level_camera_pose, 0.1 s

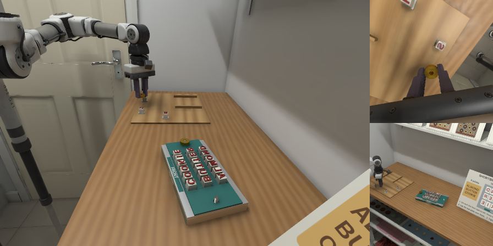R -164 256 744, 1 100 1, -69 1 -72, 25. Base. Camera 329, 2 45 89, 100 -5 0
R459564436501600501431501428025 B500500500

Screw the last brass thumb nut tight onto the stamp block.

R465559423501600501445501416018
